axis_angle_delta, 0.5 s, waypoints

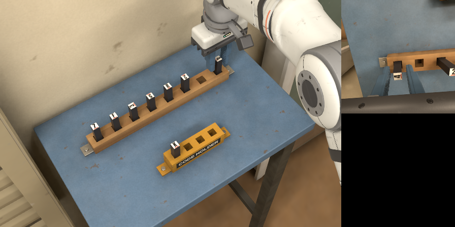R 725 50 60, -1 0 -100, -30 95 0, 28. Camera 116 293 854, 53 -11 -84, -26 -96 -4

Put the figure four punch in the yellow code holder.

position: 0.0 0.0 0.0; rotation: 0.00 0.00 1.00 0.2; gripper: 0.0
